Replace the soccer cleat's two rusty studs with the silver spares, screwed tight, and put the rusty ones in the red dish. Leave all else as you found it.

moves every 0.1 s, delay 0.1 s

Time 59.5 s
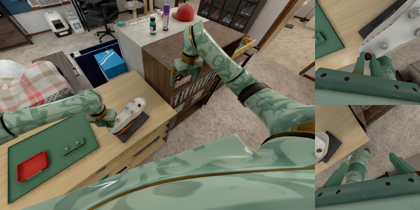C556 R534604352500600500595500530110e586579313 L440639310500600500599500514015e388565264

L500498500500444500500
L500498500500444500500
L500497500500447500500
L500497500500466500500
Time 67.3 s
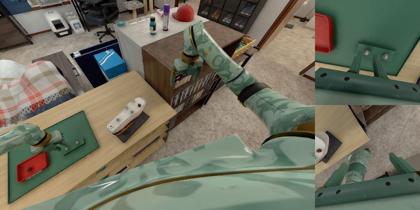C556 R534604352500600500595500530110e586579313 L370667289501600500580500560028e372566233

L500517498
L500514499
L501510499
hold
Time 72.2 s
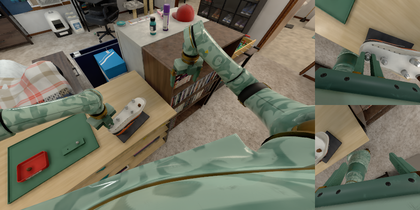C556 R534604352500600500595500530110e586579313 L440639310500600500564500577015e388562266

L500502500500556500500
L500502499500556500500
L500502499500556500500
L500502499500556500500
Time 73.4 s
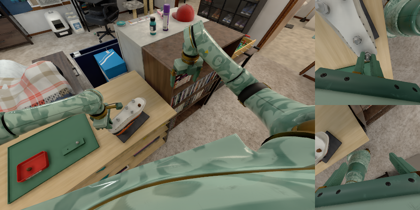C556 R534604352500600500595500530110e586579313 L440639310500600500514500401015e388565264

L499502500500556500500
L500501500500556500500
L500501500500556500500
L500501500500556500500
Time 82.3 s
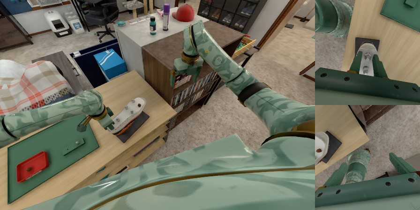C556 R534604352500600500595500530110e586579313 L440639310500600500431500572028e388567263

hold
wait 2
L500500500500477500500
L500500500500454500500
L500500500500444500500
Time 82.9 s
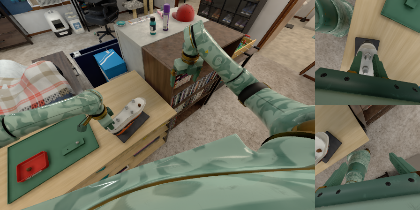C556 R534604352500600500595500530110e586579313 L439639310500600500429500570028e388567263

L501499499500444500500
L500499499500444500500
L500500499500444501500
L500500500500444501500
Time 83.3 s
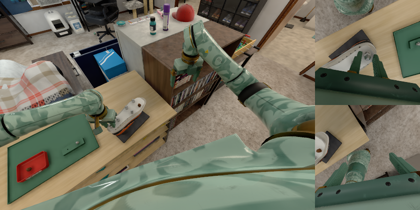C556 R534604352500600500595500530110e586579313 L440639310500600500401500488028e387566263

L500499500500443500500
L500499500500443500500
L500500500500444500500
L500500500500444500500
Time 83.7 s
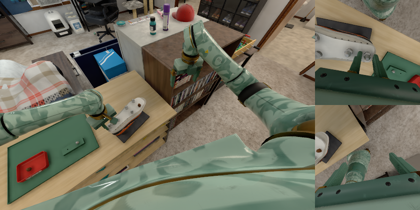C556 R534604352500600500595500530110e586579313 L439639310500600500434500425028e387565264

L500500499500443500500
L500500499500443500500
L500499500500444500500
L500499500500444500500
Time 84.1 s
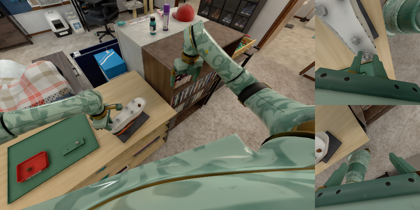C556 R534604352500600500595500530110e586579313 L440639310500600500519500402028e387564264

L500499500500444500500
L501500500500444500500
L501500499500444500500
L500500499500443500500
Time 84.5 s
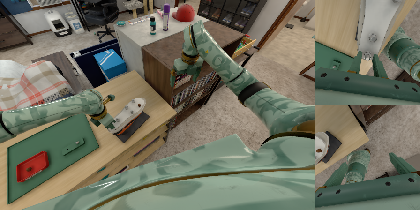C556 R534604352500600500595500530110e586579313 L440639310500600500585500447028e387563265

L500499500500443500500
L500499500500444500500
L500500500500444500500
L500500499500444500500
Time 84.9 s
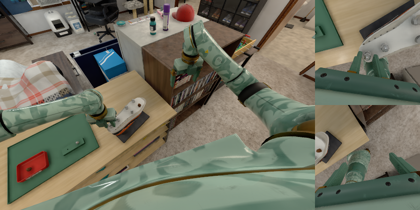C556 R534604352500600500595500530110e586579313 L440639310500600500599500516028e388563265

L500499499500444500500
L500499500500444500500
L500500500500447500500
L500500500500466500500
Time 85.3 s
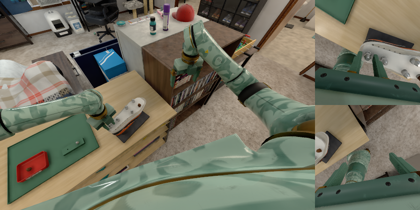C556 R534604352500600500595500530110e586579313 L440639310500600500547500588028e387562266

L500500500500487500500
hold
L500499499500500500472
L500499499
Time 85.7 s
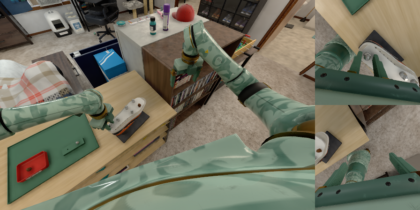C556 R534604352500600500595500530110e586579313 L440639310500600500518500598028e388561266

hold
hold
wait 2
L500500500500524500500
L500500500500547500500
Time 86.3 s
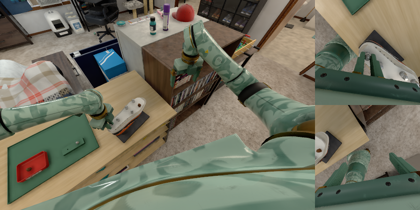C556 R534604352500600500595500530110e586579313 L440639310500600500518500598015e388561266

L500500500500557500500
L500500500500557500500
L500500500500557500500
L500500500500558500500
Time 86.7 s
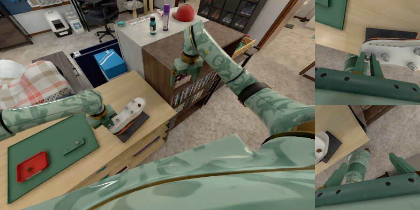C556 R534604352500600500595500530110e586579313 L440639310500600500580500560015e388562265

L500500500500558500500
L500500500499557500500
L500500500499557500500
L500500500500558500500
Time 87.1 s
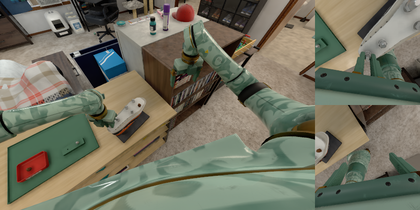C556 R534604352500600500595500530110e586579313 L440639310500600500600500491015e388563265

L500500500500558500500
L500500500500558500500
L500500500500558500500
L500500500500557500500
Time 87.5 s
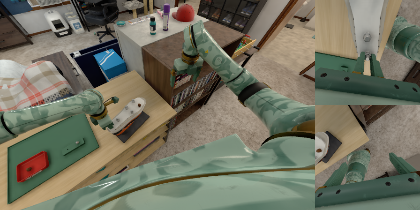C556 R534604352500600500595500530110e586579313 L440639310500600500551500414015e388564265

L500500500500558500500
L500500499500558500500
L500500499500557500500
L500499499500557500500
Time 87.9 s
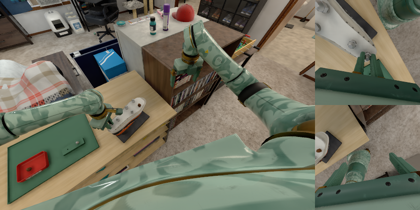C556 R534604352500600500595500530110e586579313 L440639310500600500470500405015e388565264

L500499500500558500500
L500500500499558500500
L500499500500558500500
L500499499500557500500
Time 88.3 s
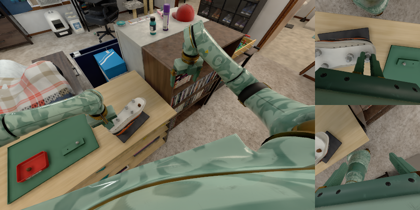C556 R534604352500600500595500530110e586579313 L440639310500600500414500449015e388566263

L500499499500557500500
L500499499500556500500
L500499500500545500500
L500499500500532500500
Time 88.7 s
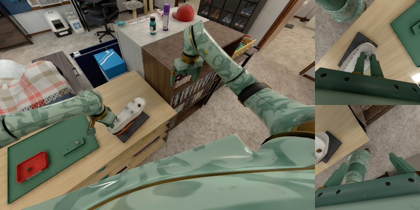C556 R534604352500600500595500530110e586579313 L440639310500600501408500538015e388567263

L500499500500523500500
L500499499500517500513
L500499499500510500500
hold
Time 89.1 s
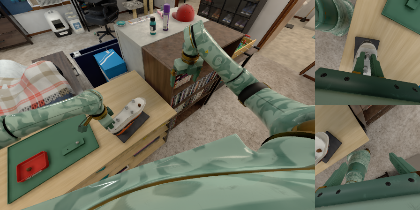C556 R534604352500600500595500530110e586579313 L440639310500600501427500568016e388567263

L500500500
hold
hold
hold
L500500499500477500500
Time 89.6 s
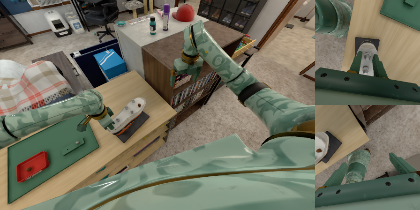C556 R534604352500600500595500530110e586579313 L440639310500600501431500572028e388567263

L500500499500455500500
L500499500500445500500
L500499500500444500500
L501500500500444500500
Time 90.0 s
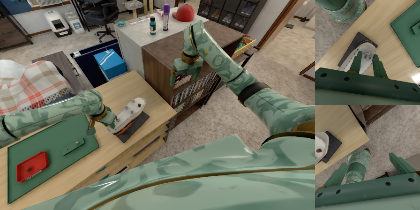C556 R534604352500600500595500530110e586579313 L439639310500600500402500519028e388567263

L501500499500444500500
L500500499500444500500
L500500499500444500500
L500500500500444500500
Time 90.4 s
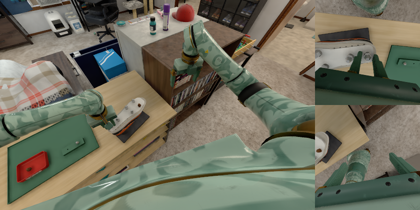C556 R534604352500600500595500530110e586579313 L440640310500600500419500441028e388566263

L500499500500444500500
L500499500500444500500
L500499499499444500500
L500499499499444500500
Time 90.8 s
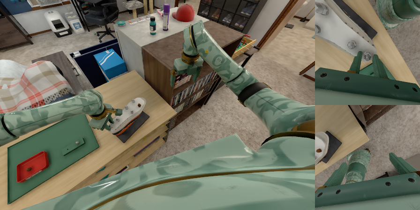C556 R534604352500600500595500530110e586579313 L440640310500600500487500401028e388566264

L500500500500444501500
L500500500500444501500
L500500500500444500500
L500499500500443500500
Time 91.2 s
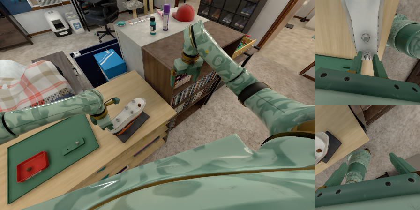C556 R534604352500600500595500530110e586579313 L440639310500600499563500423028e388565264

L500500499500443500500
L500500499500444500500
L500500500500444500500
L500499500500444500500
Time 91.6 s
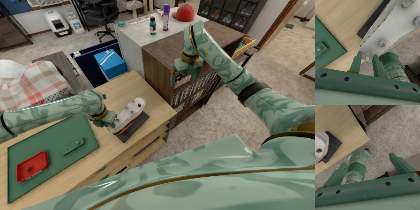C556 R534604352500600500595500530110e586579313 L440640310500600499599500484028e388564265

L501499500500444500500
L500499499500444500500
L500500499500444500500
L500500500500444500500
